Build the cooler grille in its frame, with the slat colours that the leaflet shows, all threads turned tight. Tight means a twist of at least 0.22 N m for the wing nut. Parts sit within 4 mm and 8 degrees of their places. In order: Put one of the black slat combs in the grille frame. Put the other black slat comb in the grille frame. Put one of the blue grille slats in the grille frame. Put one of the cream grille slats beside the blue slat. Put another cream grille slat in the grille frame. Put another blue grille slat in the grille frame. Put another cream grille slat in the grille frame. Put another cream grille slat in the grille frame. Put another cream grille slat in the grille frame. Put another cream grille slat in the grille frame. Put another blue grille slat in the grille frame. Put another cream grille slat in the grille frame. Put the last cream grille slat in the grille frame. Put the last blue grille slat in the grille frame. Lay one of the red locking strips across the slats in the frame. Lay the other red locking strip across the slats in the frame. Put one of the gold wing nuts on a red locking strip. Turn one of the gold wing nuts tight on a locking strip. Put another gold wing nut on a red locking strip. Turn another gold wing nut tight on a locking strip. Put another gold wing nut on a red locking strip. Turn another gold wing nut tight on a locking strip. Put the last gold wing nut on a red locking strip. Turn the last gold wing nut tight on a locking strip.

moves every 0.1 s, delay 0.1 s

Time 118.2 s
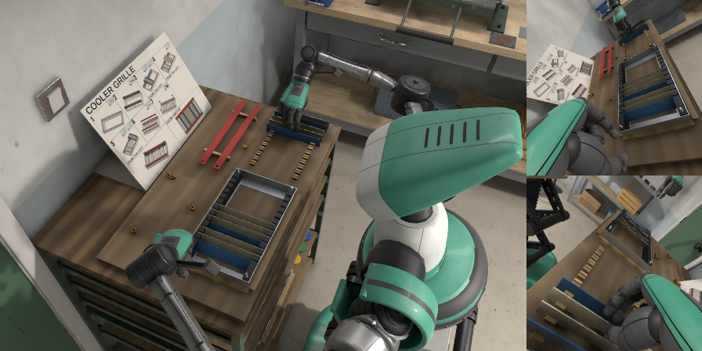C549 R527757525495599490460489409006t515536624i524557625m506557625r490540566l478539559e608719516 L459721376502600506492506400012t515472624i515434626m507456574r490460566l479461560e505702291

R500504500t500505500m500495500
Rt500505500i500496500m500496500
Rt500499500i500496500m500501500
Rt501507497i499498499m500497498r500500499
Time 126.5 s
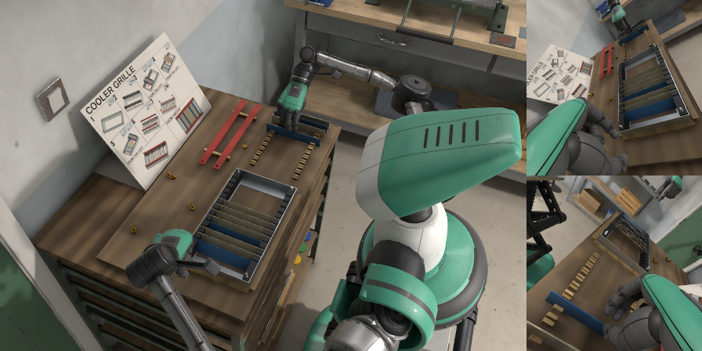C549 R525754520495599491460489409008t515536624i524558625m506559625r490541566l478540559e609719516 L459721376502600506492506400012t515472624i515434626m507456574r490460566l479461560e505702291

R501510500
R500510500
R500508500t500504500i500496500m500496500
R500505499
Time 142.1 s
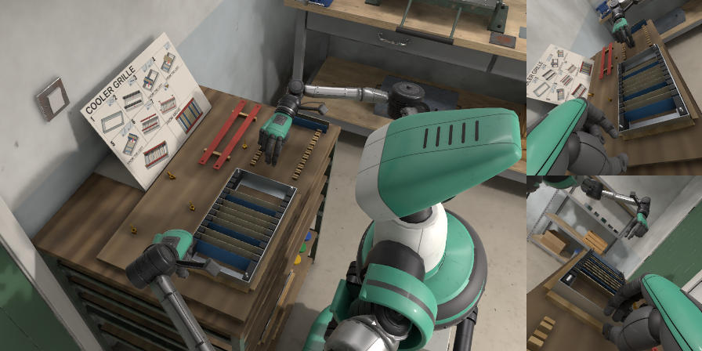C549 R509752485479588458464453420008t515536624i524558625m506558625r490540565l479539557e607724516 L459721376502600506492506400012t515472624i515434626m507456574r490460566l479461560e505702291

R522500548509500495500r500500501l500500501
R522500548510499495500l500500501
R521499549510499495500
R521500549510500495500
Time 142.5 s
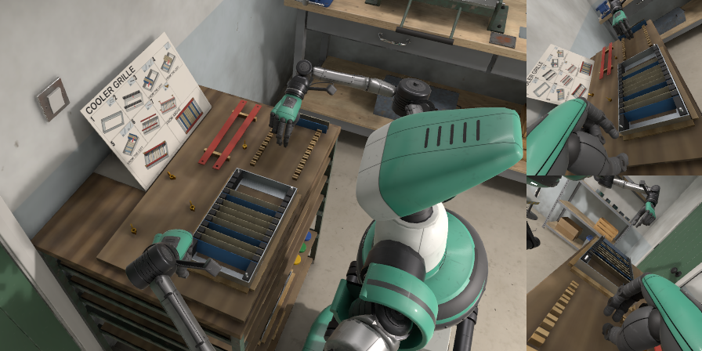C549 R520753508485594471462467414008t515536624i524558625m506558625r490540566l479539559e610721516 L459721376502600506492506400012t515472624i515434626m507456574r490460566l479461560e505702291

R522500548509500495500
R522500547509500495500
R521500546509499495500
R519500543509499496500
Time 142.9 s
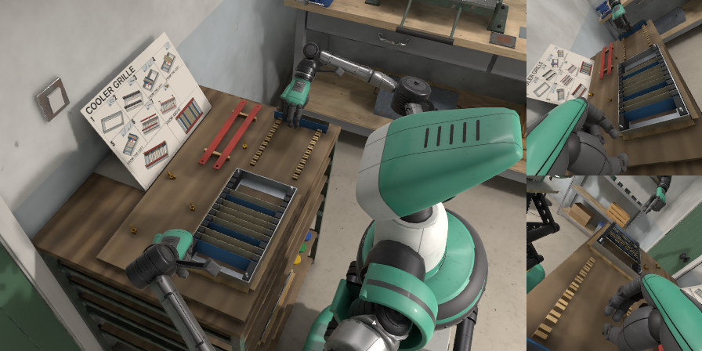C549 R528753525490598481460479411008t515536624i524558625m506558625r490540566l479539559e609720516 L459721376502600506492506400012t515472624i515434626m507456574r490460566l479461560e505702291

R514500533507500496500
R509500521505500497500
R504500510
hold
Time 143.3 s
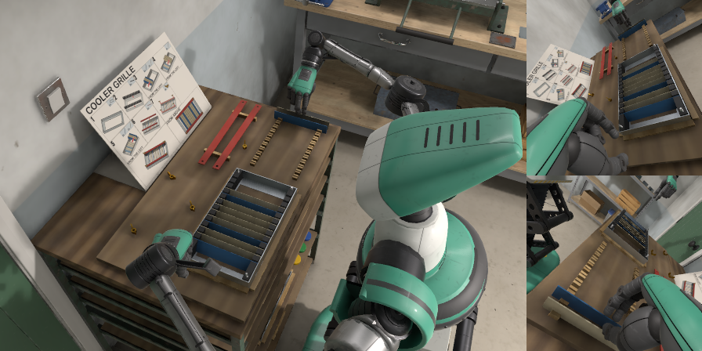C549 R534753540495599490459489409008t515536624i524558625m506558625r490540566l479539559e605720516 L459721376502600506492506400012t515472624i515434626m507456574r490460566l479461560e505702291

hold
hold
hold
R500501500
R500503500
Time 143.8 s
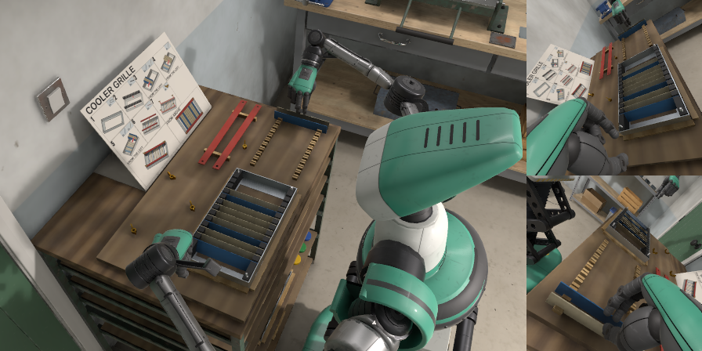C549 R535753541495600491460490409008t515536624i524558625m506558625r490540566l479539559e604720516 L459721376502600506492506400012t515472624i515434626m507456574r490460566l479461560e505702291

R500506500e502498500
R500509499
R500510500
R500510500t500501500i500498500m500497500
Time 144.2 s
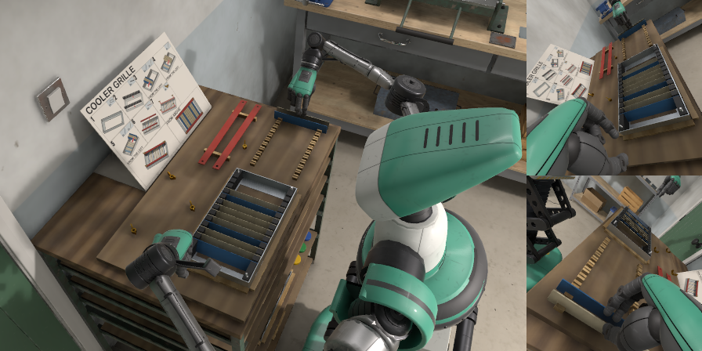C549 R534756541496600491460490409008t515536624i524558625m506558625r490540566l479539559e605720516 L459721376502600506492506400012t515472624i515434626m507456574r490460566l479461560e505702291

R500507500t500504500i500495500m500495500
Rm500495500
R500501500t500504500i500495500m500495500
Rt500502500i500496500
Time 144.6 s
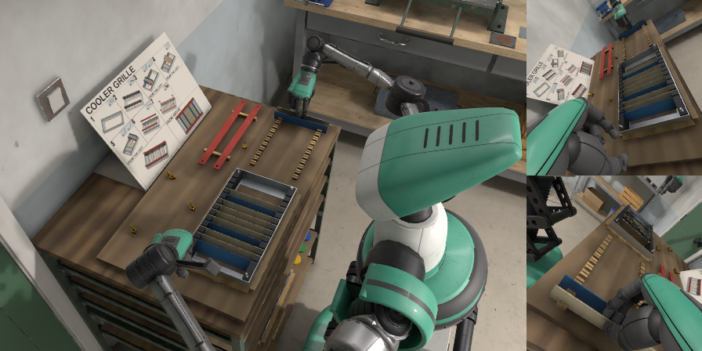C549 R534758541496600491460490409001t515538624i524554625m506554626r490540566l479539559e605720516 L459721376502600506492506400012t515472624i515434626m507456574r490460566l479461560e505702291

Rt500505498i499498499m500498498r500500499
Rt501512495i498495497m500495496r500500497l500501498
Rt502517493i498494496m499493495l501500497
Rt502515494i498493497m499493496r500500497l501500497
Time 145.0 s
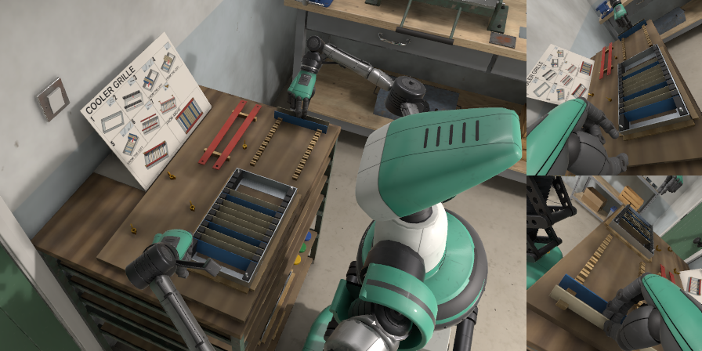C549 R534758541496600491460490409000t515540623i523553625m506553625r490540564l479539558e605720516 L459721376502600506492506400012t515472624i515434626m507456574r490460566l479461560e505702291

R500497499t502514495r500500497l501501498
R500493499r500500497l500500498
R500486499r500500497l500500498
R499477498
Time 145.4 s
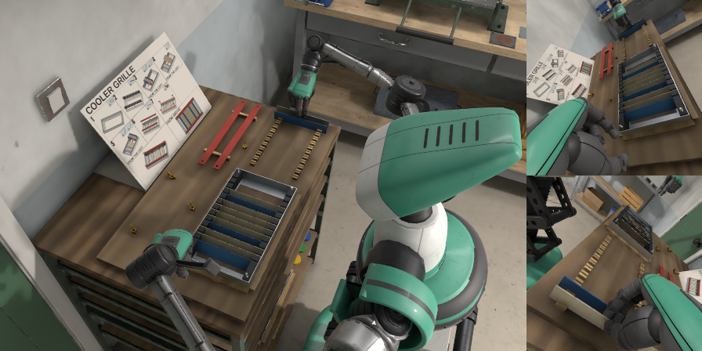C549 R534757541496600491460490409000t515541623i523553625m506553625r490540561l479539555e605720516 L459721376502600506492506400012t515472624i515434626m507456574r490460566l479461560e505702291

R495473490498500501500r500501497l500501498
R490476478496500502500
R485483466493500503500
R481490458490500503500i499492497m500493497r499501499l500501498
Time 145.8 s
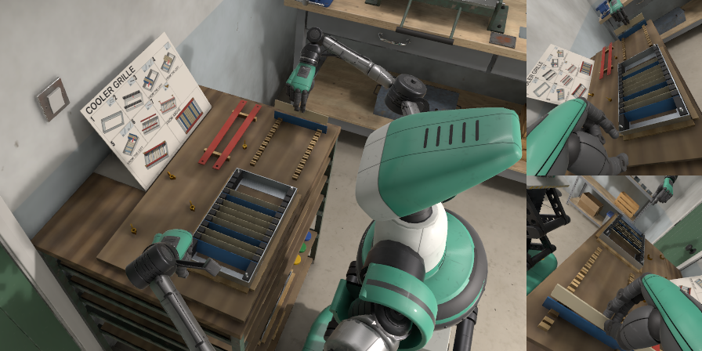C549 R532747534494599488460486409000t515541623i523553625m506553625r490541558l479540553e605719516 L459721376502600506492506400012t515472624i515434626m507456574r490460566l479461560e505702291

R479495453489499504500
R478498451488499504500e505502499
R477498450488500504500i498493497r500501499
R477497450488500504500
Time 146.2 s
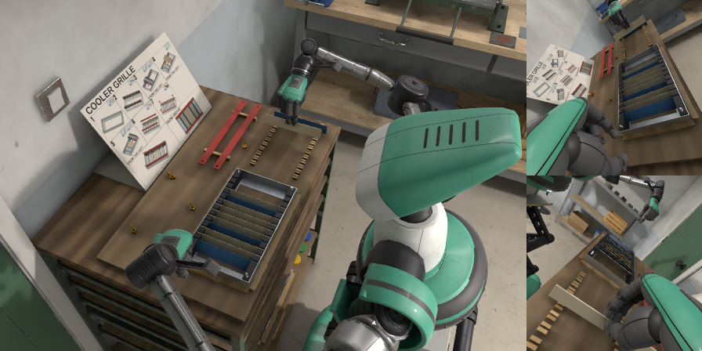C549 R521745512489595471462469413000t515540623i523553625m506553625r490542557l478541551e607720516 L459721376502600506492506400012t515472624i515434626m507456574r490460566l479461560e505702291

R477498450488500504500
R478498451488500504500
R477498450488500504500
R477498450489500504500e492509499
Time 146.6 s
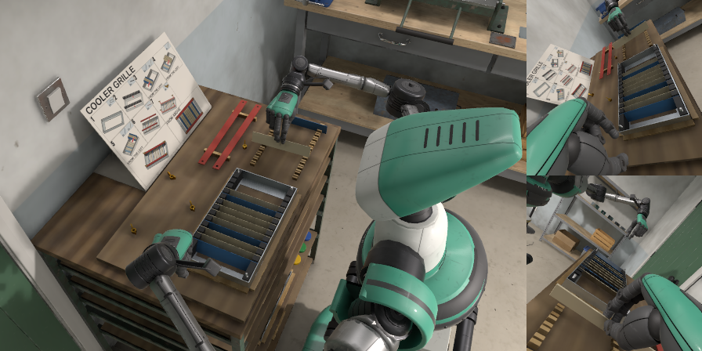C549 R513744494485589458464455418000t515540623i523553625m506553625r490542556l478541551e606722516 L459721376502600506492506400012t515472624i515434626m507456574r490460566l479461560e505702291

R477500450489500504500e489509499
R477501451489500504500e487511498
R479506455489500504500e486515497
R483512463491500504500e488515497
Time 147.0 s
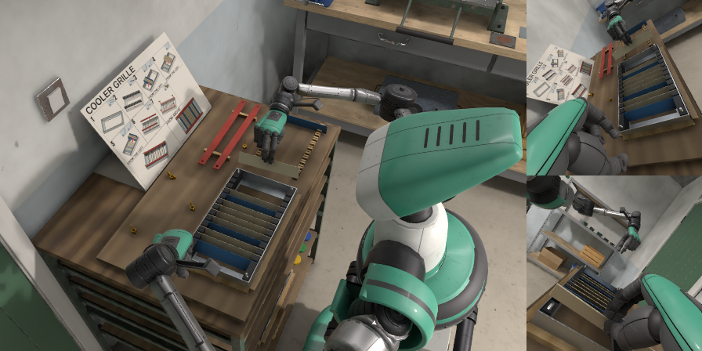C549 R503744471481580443467440427000t515540623i523553625m506553625r490542556l478541551e599728515 L459721376502600506492506400012t515472624i515434626m507456574r490460566l479461560e505702291

R488515474494500503500e491513497
R494513486e496508498
R498508495
R500504499499500500500
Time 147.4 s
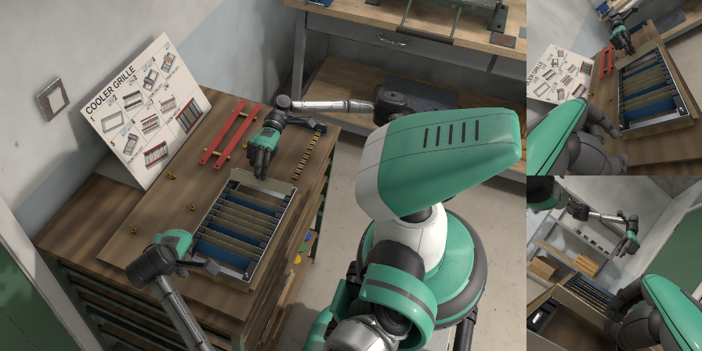C549 R500749463479576439468436430000t515540623i523553625m506553625r490542556l478541551e597731514 L459721376502600506492506400012t515472624i515434626m507456574r490460566l479461560e505702291

hold
hold
hold
R501502499500500501500
R500505497
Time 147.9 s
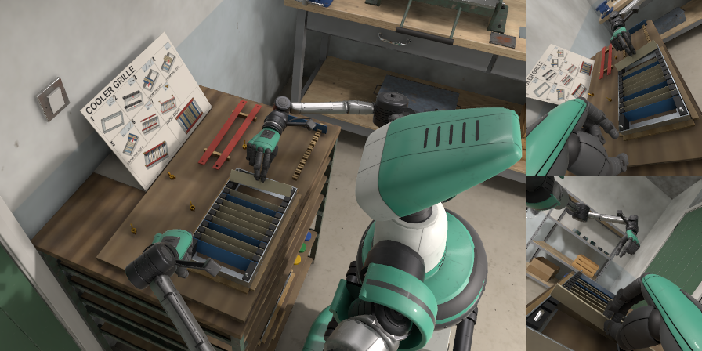C549 R500749463479576438468435431000t515540623i523553625m506553625r490542556l478541551e597732514 L459721376502600506492506400012t515472624i515434626m507456574r490460566l479461560e505702291

R499506496500499501500
R497505497
R496504498
R496503499
